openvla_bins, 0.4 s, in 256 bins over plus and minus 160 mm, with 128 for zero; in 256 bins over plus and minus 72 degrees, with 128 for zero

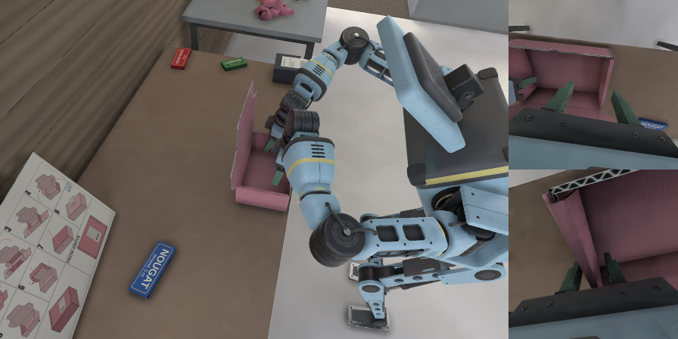R 49 -93 1313, -37 56 75, -19 74 -65, 40. L 74 6 1089, -23 59 78, -32 71 -63, 70. Base. Camera 1762, 6 -64 -77

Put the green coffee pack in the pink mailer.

145 102 96 128 128 128 92 128 128 128 128 128 128 161 128 128 128
